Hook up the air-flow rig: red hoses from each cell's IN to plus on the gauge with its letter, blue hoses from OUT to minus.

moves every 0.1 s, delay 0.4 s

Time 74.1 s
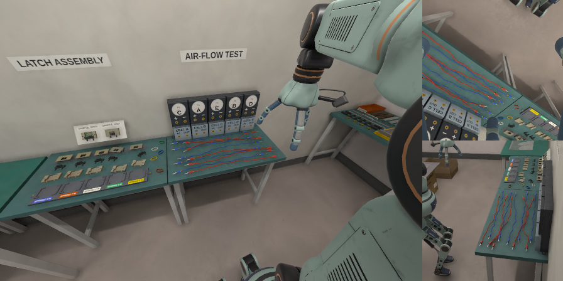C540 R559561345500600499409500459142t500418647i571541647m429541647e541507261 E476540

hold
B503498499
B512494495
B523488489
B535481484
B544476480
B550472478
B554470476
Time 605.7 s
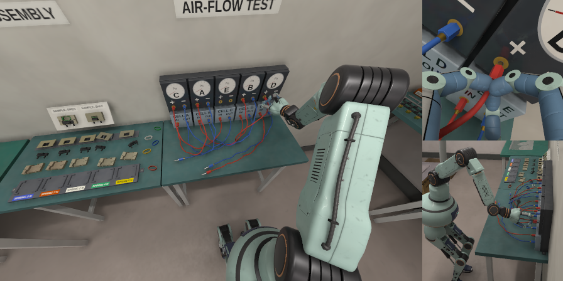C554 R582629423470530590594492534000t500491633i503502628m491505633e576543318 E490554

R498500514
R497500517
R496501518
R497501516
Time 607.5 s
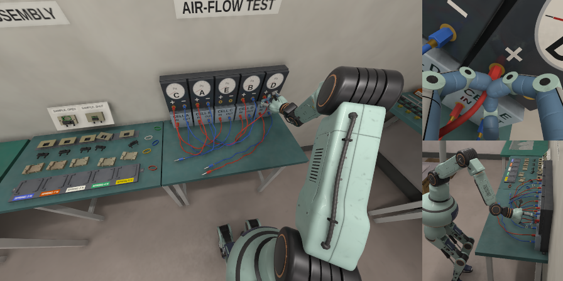C554 R582628427470530590594492534000t500490633i501501627m488504633e575544319 E490554

Rt500500498i504501501m504497495
Rt500493500i511504502m497501497
Rt500488500i514507502m492504497
Rt500488500i513507502m491504498
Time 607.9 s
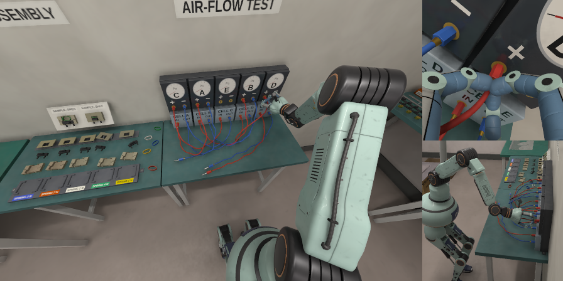C554 R582628425470530591594492534001t500491633i503503630m490507635e576544318 E490554

hold
Rt500497499
hold
Rt500501500
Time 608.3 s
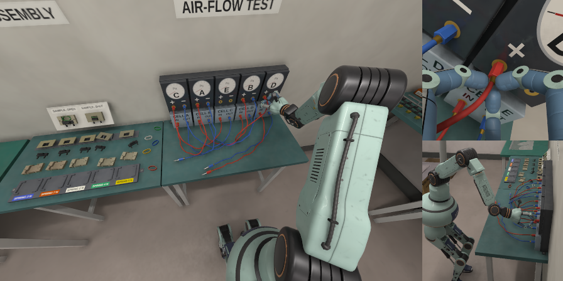C554 R582629425470530591594492534016t500483633i513508632m486508632e576544318 E490554

hold
R500500499
R500498498
R500497497
R500497498
hold
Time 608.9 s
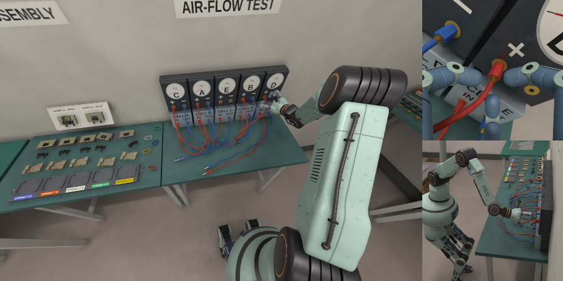C554 R582629424470530590594492534027t500479633i519511633m481511633e576544318 E490554

hold
hold
R501491497501501500500
R501480492502501499500
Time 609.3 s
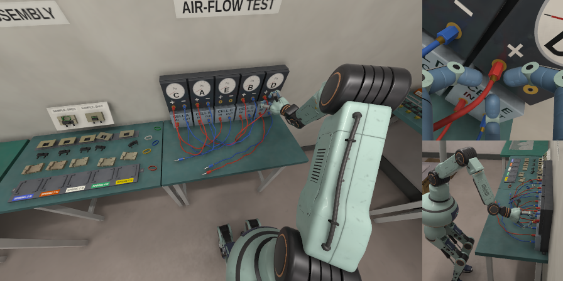C554 R582628424470530590594492534027t500479633i519511633m481511633e576542317 E490554

R502471485502500498500
R501469479500500497500
R497477467497500497500
R492487455495499497500
R490493449493498497500
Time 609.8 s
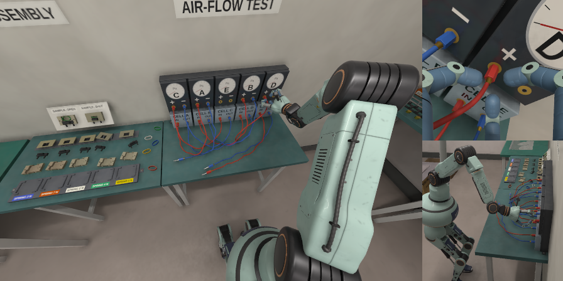C554 R582624422471529591594491533027t500479633i519511633m481511633e575539315 E490554

R488496449493497496500
R485498450493496496500
R482499452493494495500
R476500455493492495500
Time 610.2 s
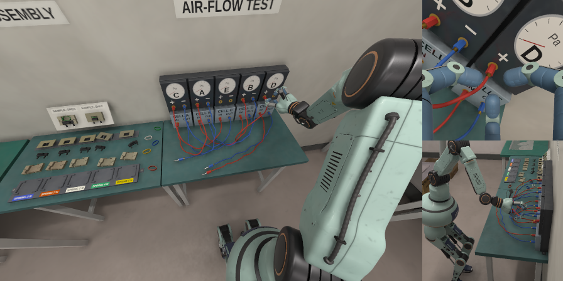C554 R581614408472533590593488533027t500479633i519511633m481511633e571526303 E490554

R470500458494491495500
R463502462495488494500
R459503467495486494500
R458503472496485494500
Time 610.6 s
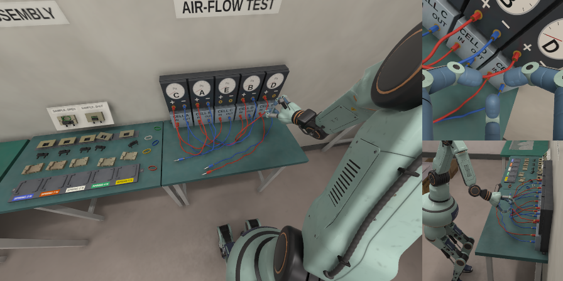C554 R575613386470543585591485540027t500479633i519511633m481511633e566516290 E490554

R457503475497483494500
R457503478498482494500
R459504482498482494500
R459504484499482494500
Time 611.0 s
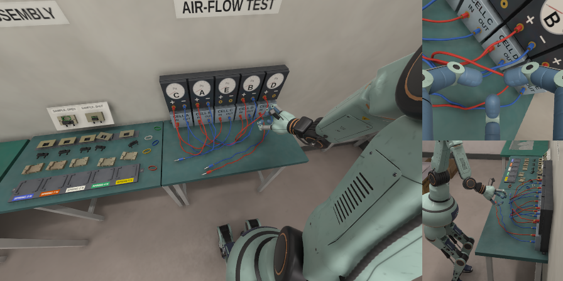C554 R560614370461552576582481555027t500479633i519511633m481511633e559510279 E490554

R460503486500482495500
R461503487500482495500
R461504488501482495500
R462504489501482495500
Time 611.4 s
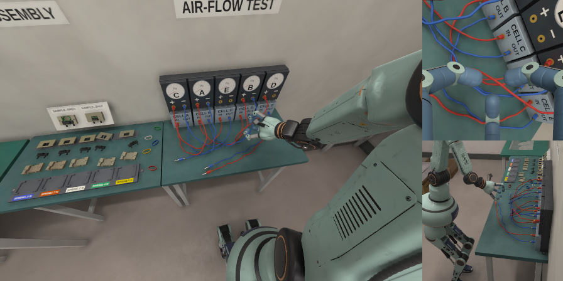C554 R541615359450559563564476573027t500479633i519511633m481511633e554508273 E490554

R463505489501482496500
R464505490501482496500
R463506490502482496500
R462507490502482496500
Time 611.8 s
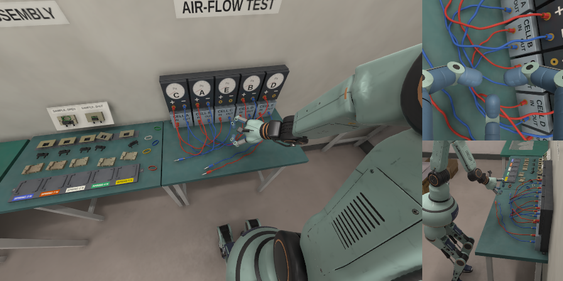C554 R524617353440563549540471587027t500479633i519511633m481511633e552507272 E490554

R462508491502482497500
R462509492502482497500
R461512492502482497500
R460515493502482496500
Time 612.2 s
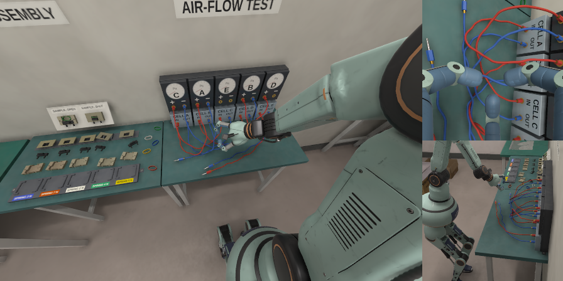C554 R507619348434567534514467593027t500479633i519511633m481511633e549508275 E490554

R460519495502483497500
R461527499501484497500
R463534503501484496500
R466539506501486496500
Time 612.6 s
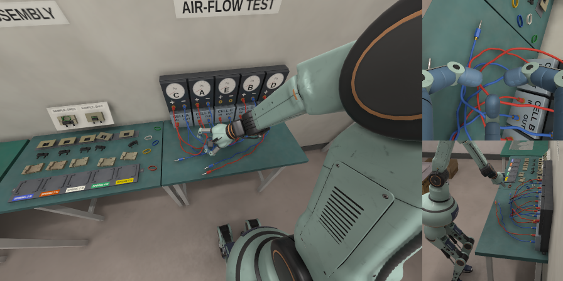C554 R490624344431570517487464592027t500479633i519511633m481511633e545511282 E490554

R470541505500488496500
R479539503499491497500
R486535502499494498500
R492529501499497498500
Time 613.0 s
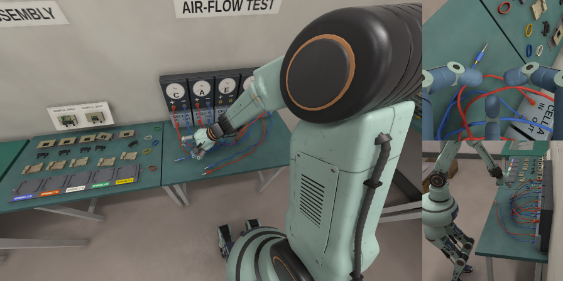C554 R473635343433574502462464585027t500479633i519511633m481511633e536519294 E490554

R496522500498498498500
R498512500
R499504500
hold
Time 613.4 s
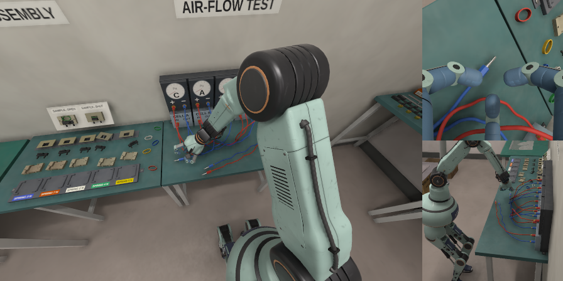C554 R464652344437577491449467579027t500479633i519511633m481511633e526532307 E490554

hold
R497504504501500500500i499499500
R493508507501499501500t500503498i496498498m503498498
R491512508501499501500t500500499i499500500m501500500
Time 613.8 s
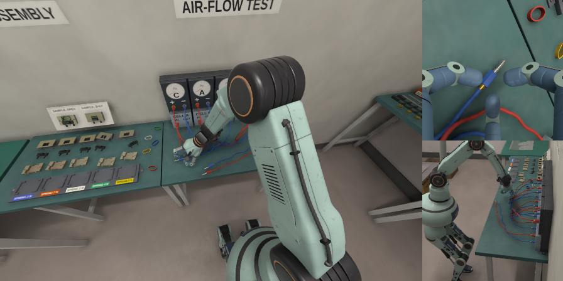C554 R462658344438578489447469579027t500479633i519511633m481511633e523536310 E490554

R492514507501499500500t500502499i497498499m503498499
R495514505t500503499i497498498m504498498
R498514502t500503499
R499512501499500500500t500498501i501500501m499501501
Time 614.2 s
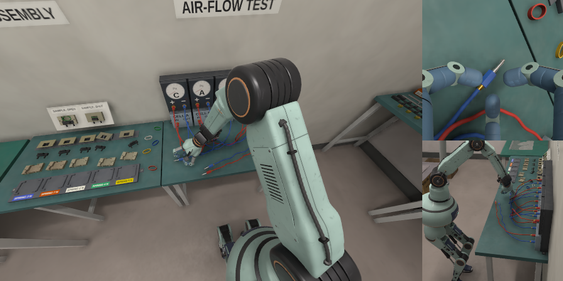C554 R461660345438578489446468578026t500479632i518510633m481511632e522538311 E490554

R500510500499500499500t500498502i502501502m498501502
R500506500m497501503
Rt500504502i497498501m502498502
Rt500504501m503498501
